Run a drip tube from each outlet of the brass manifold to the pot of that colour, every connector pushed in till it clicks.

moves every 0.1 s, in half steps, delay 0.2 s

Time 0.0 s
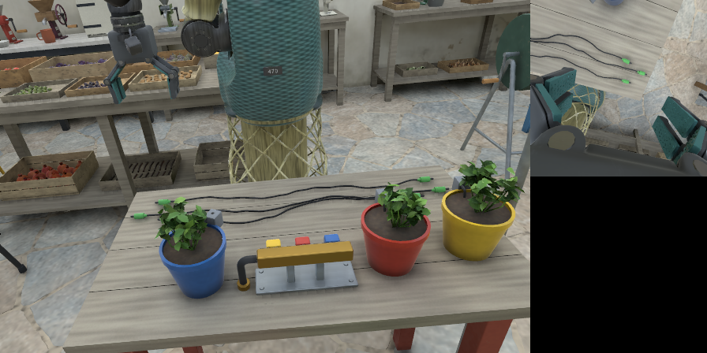C532 R430566447500600501400500497112e470432531

hold
B500500506
B500500521
R504500500 B500500538
B500500547
B500500545
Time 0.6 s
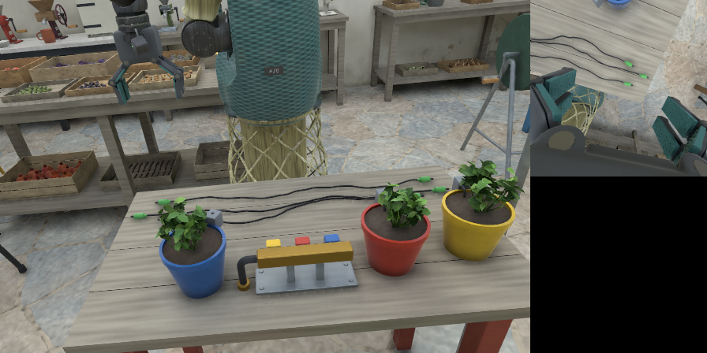C532 R435566444500600501400501493112e471432530

B500500531
B500500513
R494500501
R496500500
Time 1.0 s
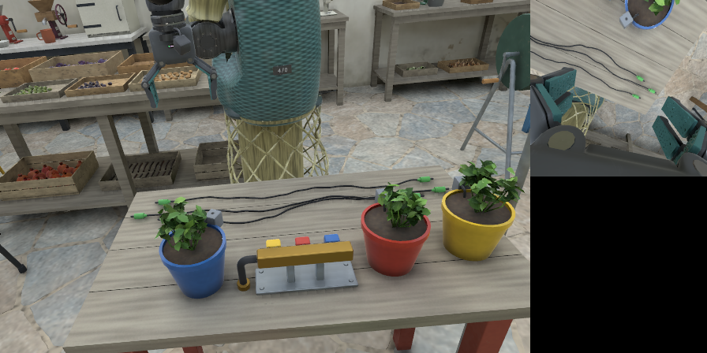C532 R453566438500600501402500481112e479432527

hold
hold
R524512502502492498460
R550528501502484496460
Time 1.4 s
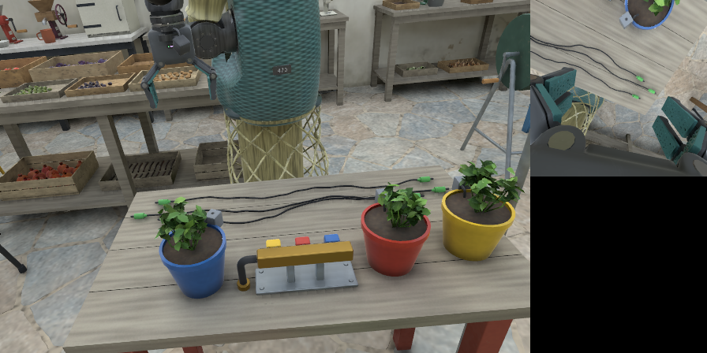C532 R452566438500600501402500481112e479432527

R578544500504474496460
R600554500506468495460e511514469
R611558501504466498467e527520465
R615558502504468500500e518518462
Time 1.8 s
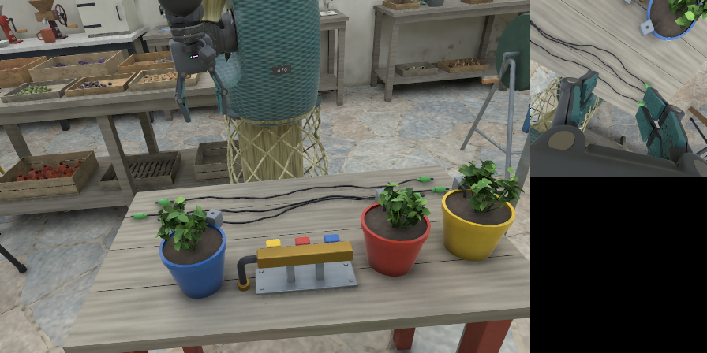C532 R464573438502600503406503467064e479432524

R615558504502468502500e510518459
R613558504502468502500e503520455
R615558506502468502500e501522448
R617556506500468504500e513528448
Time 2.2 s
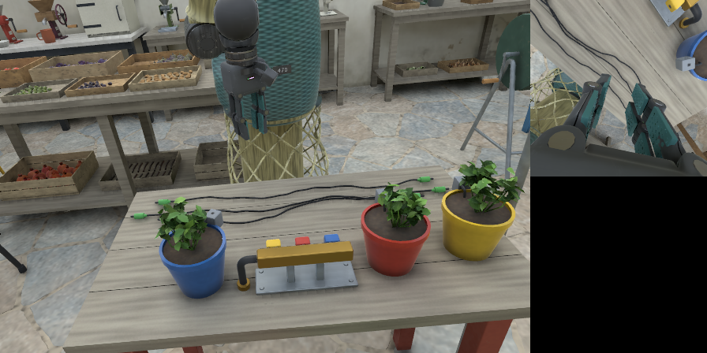C532 R489586439500600507416503446034e484437516

R617556506500468504500e521532450
R615556508500468502500e521538446
R615556508500470500500e518540440
R615558506498470500500e528546443
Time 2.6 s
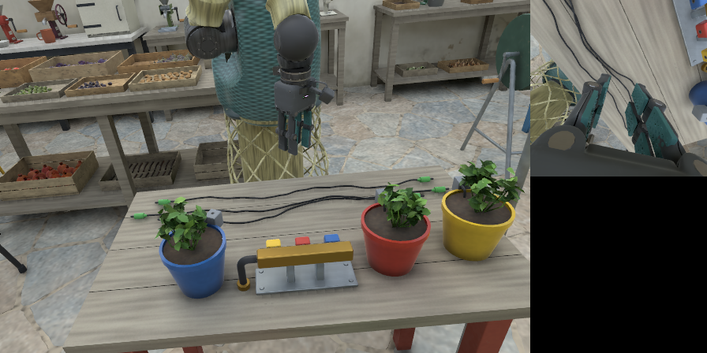C532 R514598441495600507431502427034e488443505

R615558508498468498500e532550444
R618558510498468498500e528554441
R616558510498468496500e522560435
R614560510497468494500e530564443
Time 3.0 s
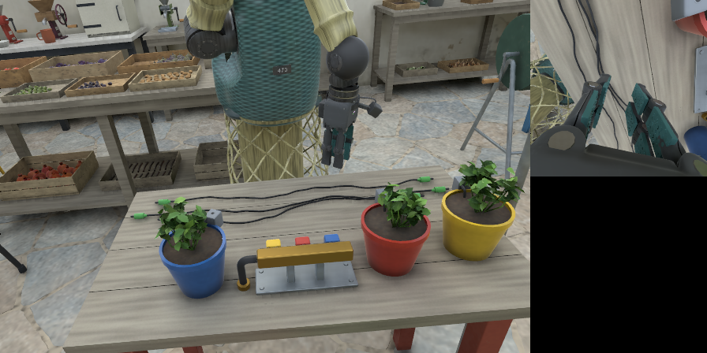C532 R538611443492600505450501413034e495453494

R614558510497468492500e533568446
R616558512497468492500e528574443
R612558513497470492500e522582437
R604556511497472492500e515586434
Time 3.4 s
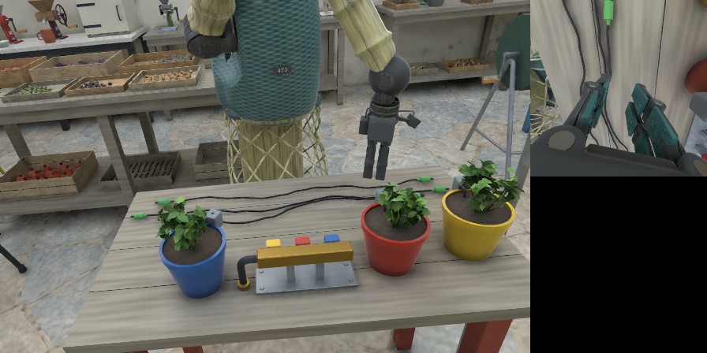C532 R563623446495600503472501404034e502466481

R583544510497476492500e515570452
R559530506497484494500e513548471
R530514503498492496500e507526485
hold
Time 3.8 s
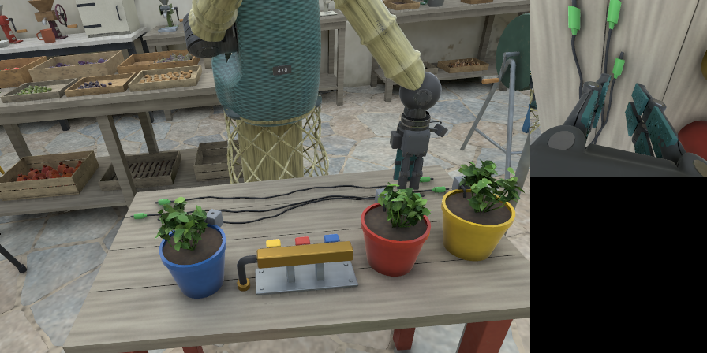C532 R583634449499600501491501400034e506483469

hold
hold
R500508502500502500492e497508492
R498518504e497518486
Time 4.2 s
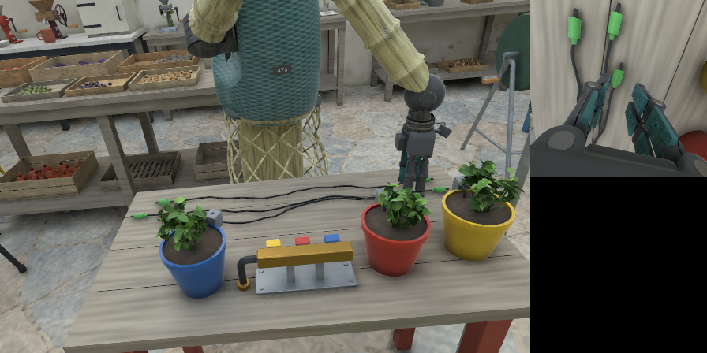C532 R585635449500600500493500400034e507486468

R496526504500502500500e494524481
R496528504
R498528504
R500524502
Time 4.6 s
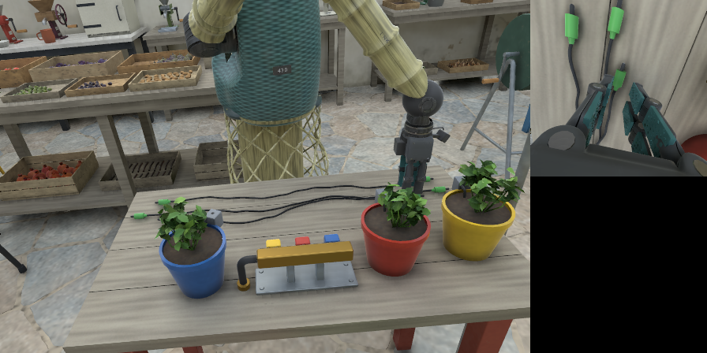C532 R585639450500600500492500400026e506489465

R500518500
R500512496
R499504490
R499500486
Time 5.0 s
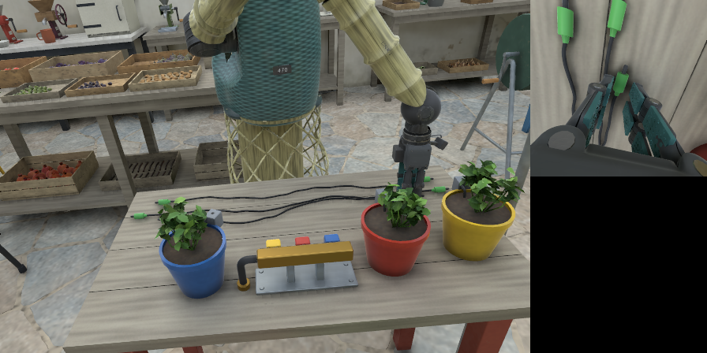C532 R585644450500600500492500400026e508493464

R499502490
R499506494
R500508498
R500508500
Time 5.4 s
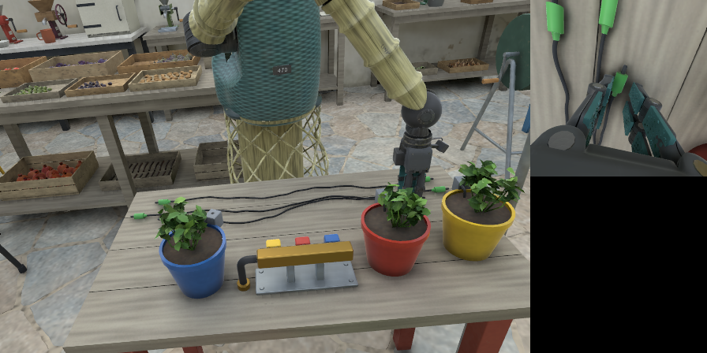C532 R584644448500600500492500400026e507494463

hold
R500502500
R500500500500500500474
hold
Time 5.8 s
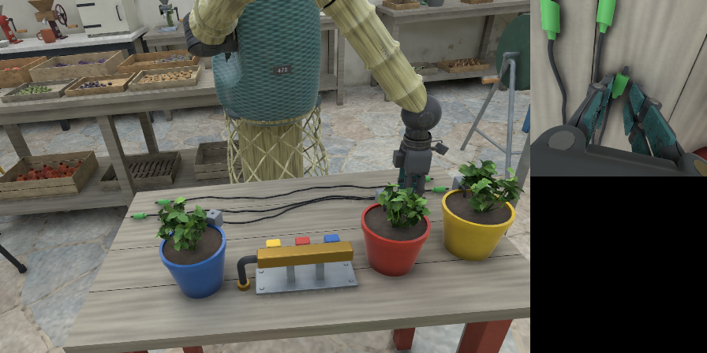C532 R584646447500600500492500400026e508495463

hold
hold
hold
hold
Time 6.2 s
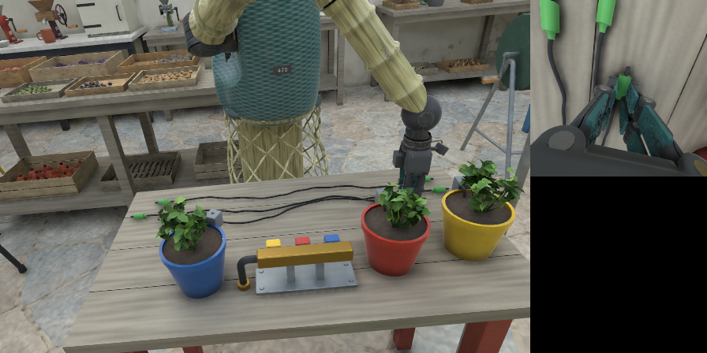C532 R584646447500600500492500400014e508495463

R500476500
R502450500498498502500
R503426494489486511500e490462517
R505420489482472522500e491472513
R510430483475462527500e497488506
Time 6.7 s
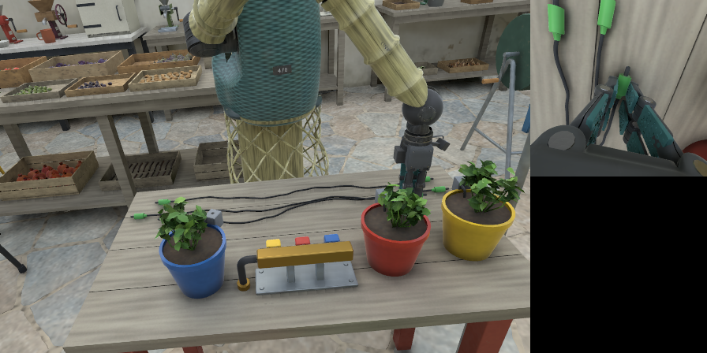C532 R585641447500600499492499400014e507492464

R510446481473458531500e506506499
R510456479471456531500e512518495
R510460479469456531500e509524491
R510462479469456531500e516518498
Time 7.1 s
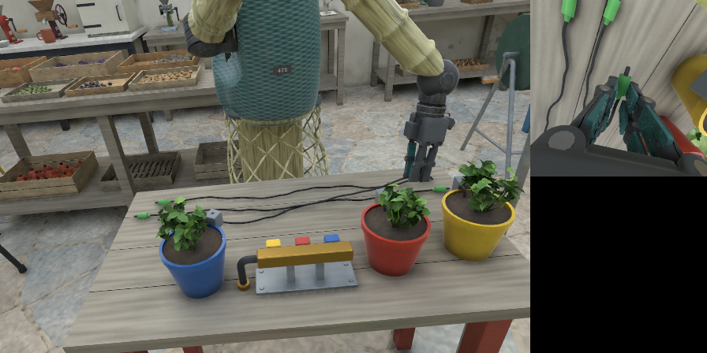C532 R586626444484597481519484403014e506488465

R512464479469456531500e518518500
R512466481469458531500e513526491
R512468481467458530500e511530489
R514470478467458530500e514524495
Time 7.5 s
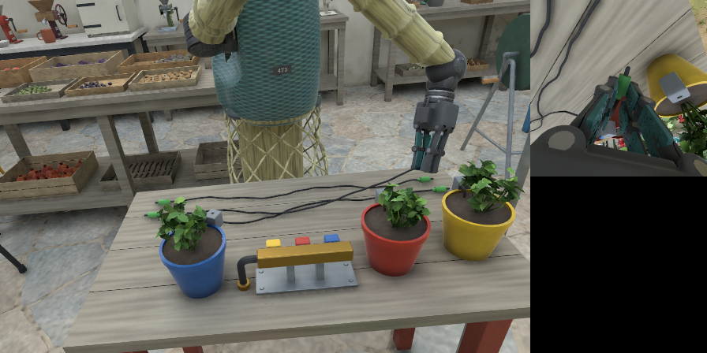C532 R588617439475585454554473420014e508492464

R514472480465458532500e511530491
R516472482465458532500e514526495
R518474484465460530500e514522497
R518474484463462530500e514520499
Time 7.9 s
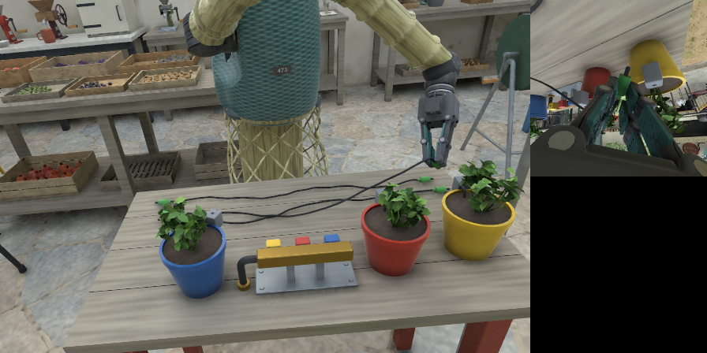C532 R591610435476565428581472448014e510498462

R520476484461462528500e516518500
R522480484459462528500e514522499
R524484483458462526500e523508512
R526488483460464522500e530502519
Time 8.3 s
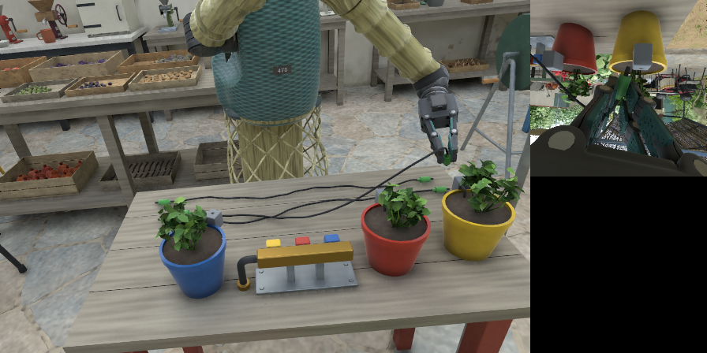C532 R595605431489540409596481480014e512502462

R527490485460466518500e521512508
R521498488469472511500e512520499
R513502489478480504500e503520494
R507500493488490501500e499514492
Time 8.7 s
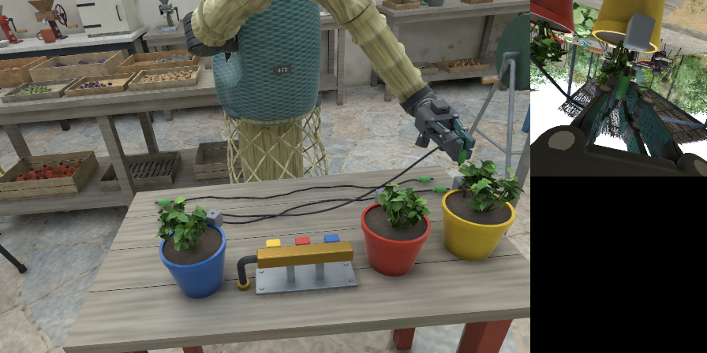C532 R601601428510510401599496510014e517505464

R502500500e500508496
Re500500500
hold
hold
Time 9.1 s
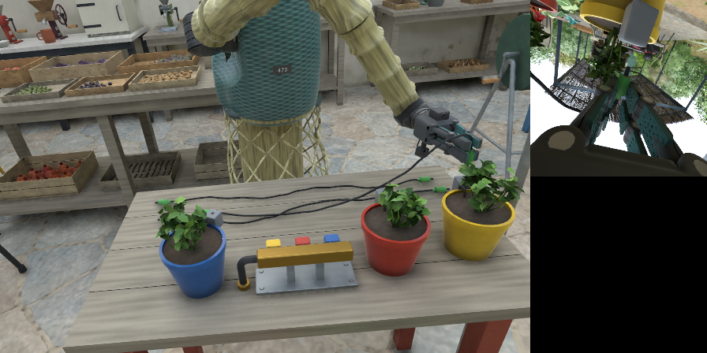C532 R603602426519500402598500519014e518508462

hold
hold
hold
hold
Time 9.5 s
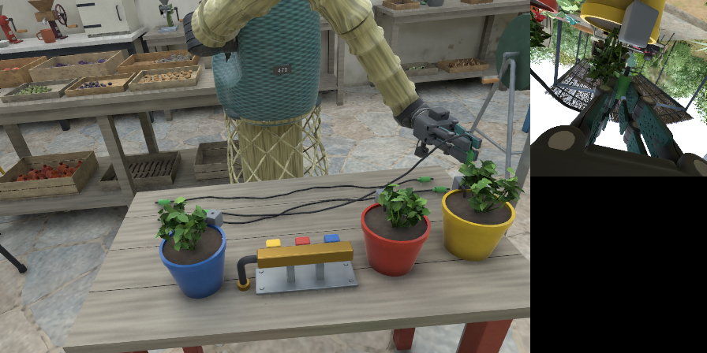C532 R603602426519500402598500519014e517507463

hold
hold
hold
hold
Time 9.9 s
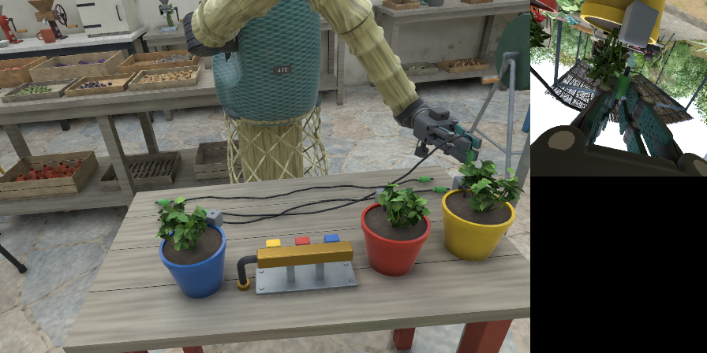C532 R603602426519500402598500519014e517507463

hold
hold
R496510502
R492518505
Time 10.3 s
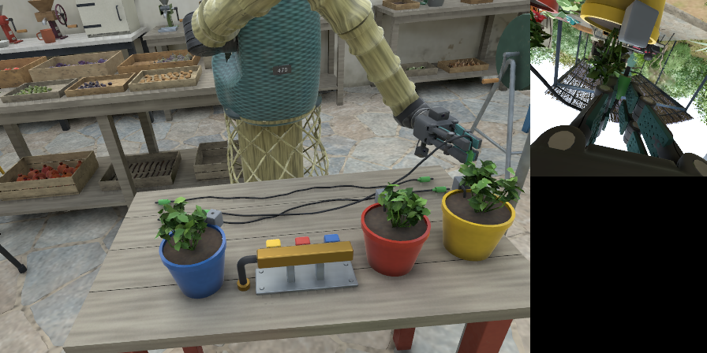C532 R603602426519500402598500519014e517507463

R494522503
R498518496e501518494
R499514492
R499512490
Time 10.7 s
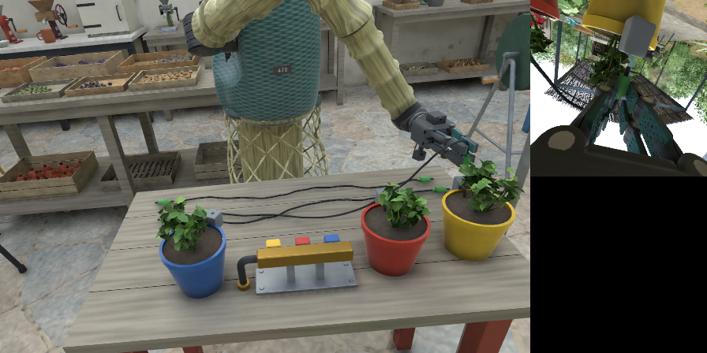C532 R602605427519500402598500519014e518509462

R499510492
R501510494
R500510496
R500508498
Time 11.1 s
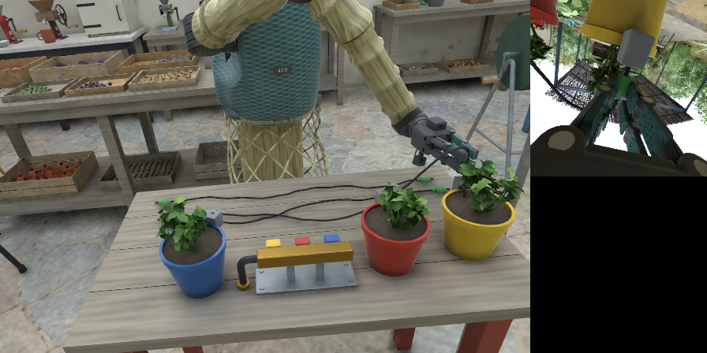C532 R602608425519500402598500519014e519512461

R500508498
hold
hold
hold
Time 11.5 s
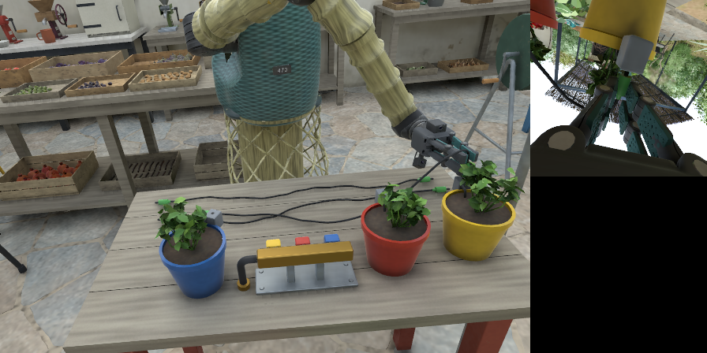C532 R602609425519500402598500519014e519513461

hold
hold
R500510500
R502516502
R502520502
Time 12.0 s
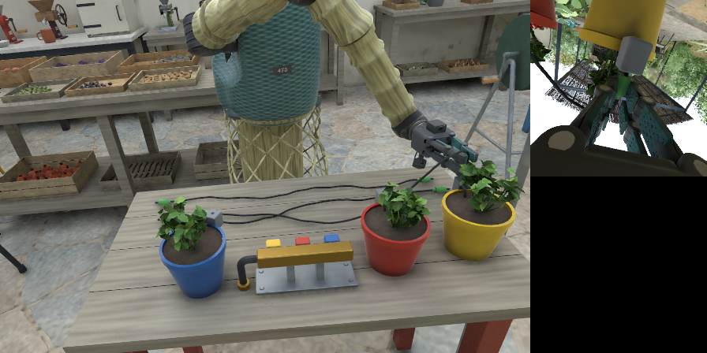C532 R602609425519500402598500519014e519513461

R502526502e501520494
R502532500e495526486
R502534500e490532481
R502528502e490524485
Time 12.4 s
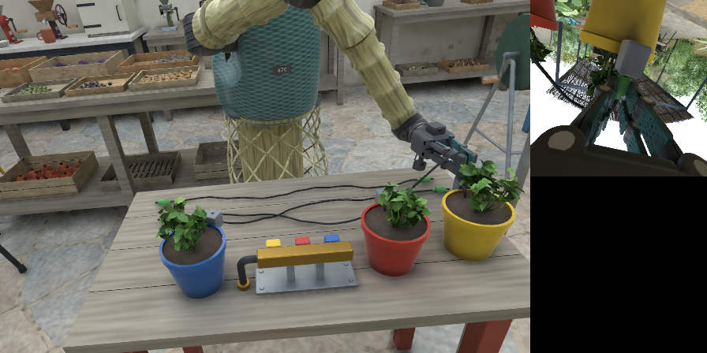C532 R602610425518498402598500518014e520515462

hold
R502528498
hold
R500526496
R500518496
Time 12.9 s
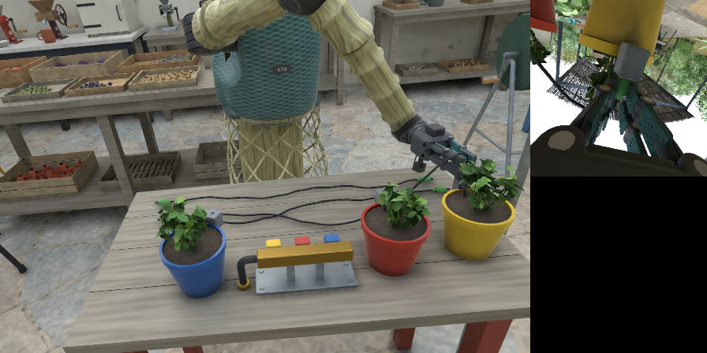C532 R602611425518497402598500518014e519518460

R502508496
R502504498
R502500502502500502520
R502500502502500502500
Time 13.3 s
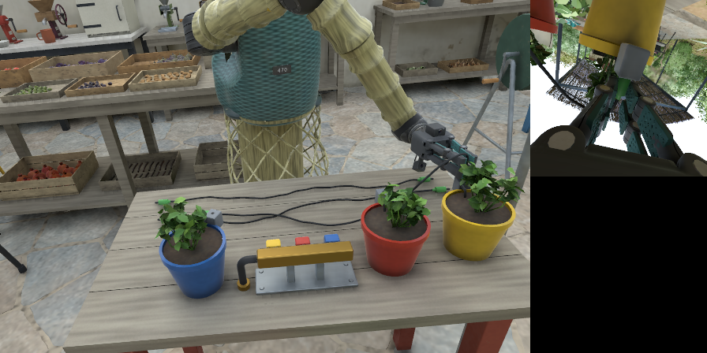C532 R602611425518499402598499518014e519517460

hold
hold
hold
hold
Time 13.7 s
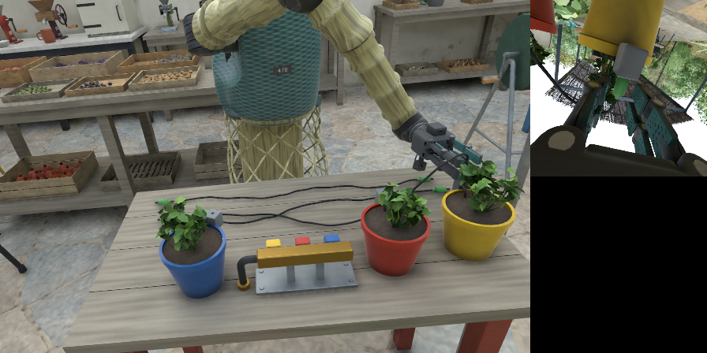C532 R602611425519500402598500519034e519516460

hold
hold
R491500525e498502498
R479502550504504500500e498502498
R441506556515518492500e474506481
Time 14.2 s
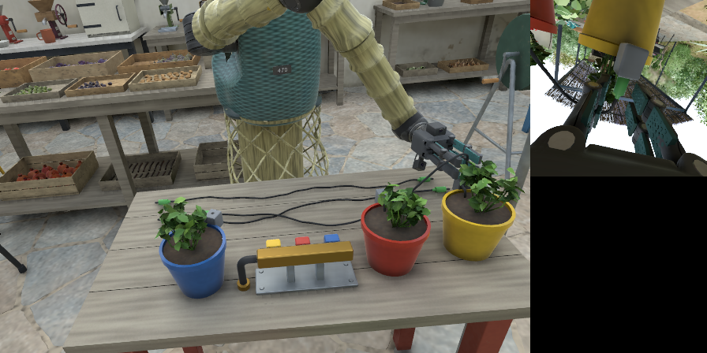C532 R602611425518500402598500518034e518516460

R406508546524534481500e446518459
R384512526525544465500e442510462
R378514510519552452500e460494480
R386512506510556445500e475484493
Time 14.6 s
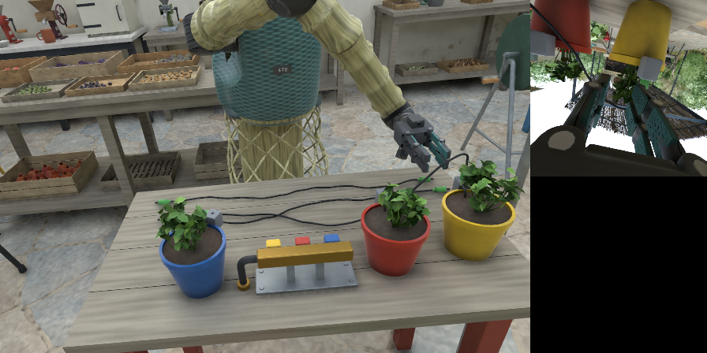C532 R587612436503512401599489502034e512517455

R394512507502556441500e486468503
R398514504500556442500e493454513
R402510504498558442500e485454510
R404510506498560442500e468462499
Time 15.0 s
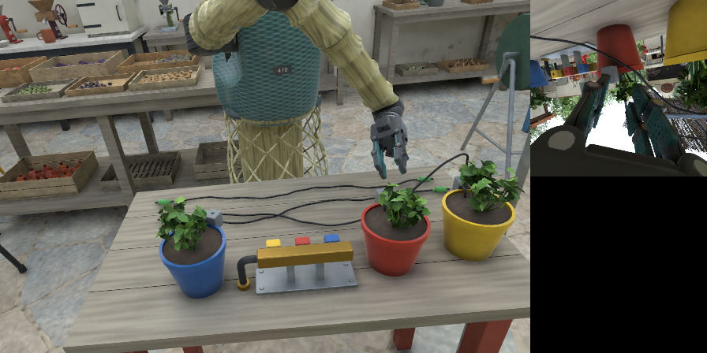C532 R563615437473523407580452465034e505513453

R406512506498558442500e446470487
R408512503496558444500
R410512505492560444500
R412512507491562447500e387520453
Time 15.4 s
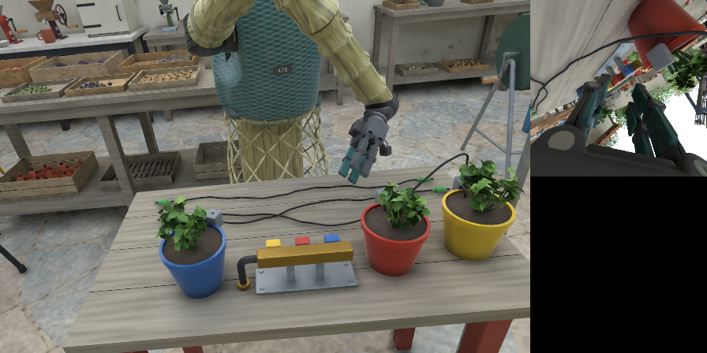C532 R543617438450539422534426442034e499505453

R412512507489562449500e377522456
R412512507489564451500e374520465
R414510507487566453500e375516475
R418508508486566457500e373516481
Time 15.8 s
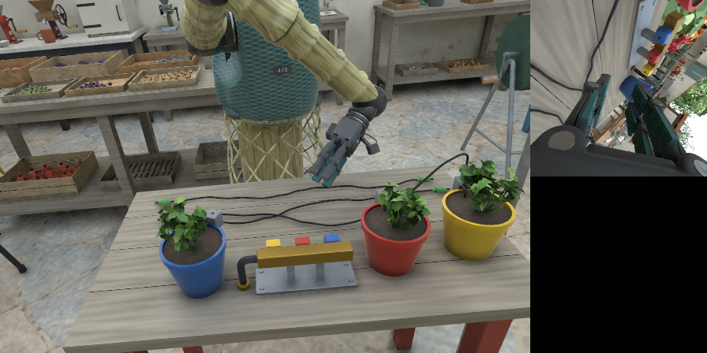C532 R524620439439556444476420445034e475507444

R421510510486566459500e370516487
R421510510486568461500e367516496
R421508510486568461500e364516506
R423508512484568463500e363514514
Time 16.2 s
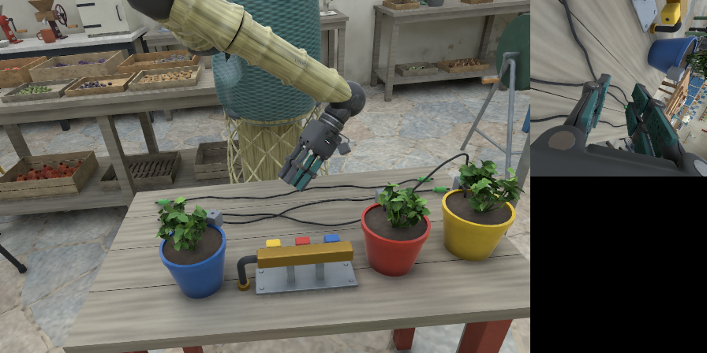C532 R506622441438572468432431477034e448511439

R425508512484570465500e362516522
R427508512485570467500e360518530
R429510509485570469500e361520538
R429510511485572471500e362526546
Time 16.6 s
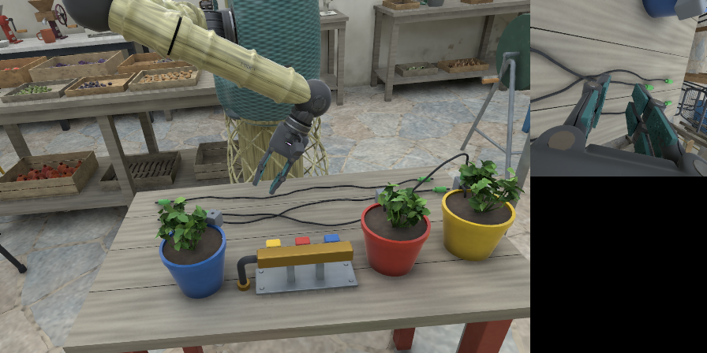C532 R489623443448585489416452525034e418514442

R431512511485572471500e365532554
R433514511485572471500e366532564
R435516511487572473500e371536572
R439516510487572473500e377540579
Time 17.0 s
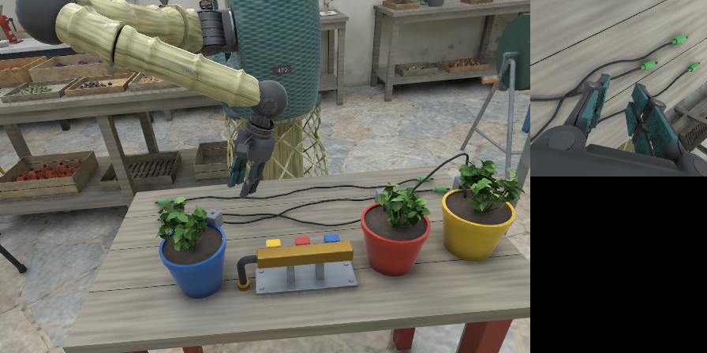C532 R474626445466594501434475571034e388519451

R441520510487572475500e384544584
R443522508487572475500e393546589
R450522507488566477500e408546586
R468514505493542487500
